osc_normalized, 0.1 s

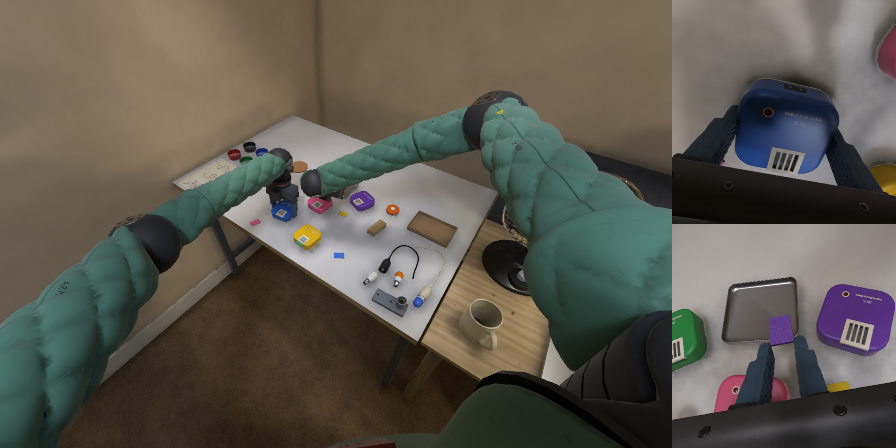R 929 -317 821, 50 -54 -68, -73 -68 0, 21. L 941 -111 772, -6 6 -100, -73 -68 0, 80. Camera 144 -32 1525, 65 -23 -73, -33 -94 0

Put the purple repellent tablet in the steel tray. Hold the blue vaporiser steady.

[0.128, -0.048, -0.021, 0.026, 0.027, -0.004, 0.72, 0.000, 0.000, 0.000, 0.000, 0.000, 0.000, -0.27]
